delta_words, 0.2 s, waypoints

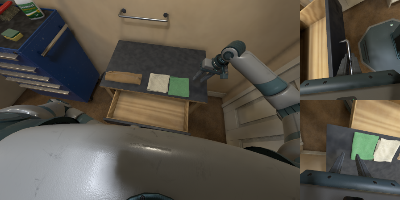R 315 600 421, -16 98 13, -97 -18 15, 43. L -29 803 107, 47 85 24, -16 35 -92, 12. Base. Camera 1472, 0 91 41, 100 0 0

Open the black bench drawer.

R left 1 up 1 L left 1 near 13 tipnear 1 close 12 B500500500
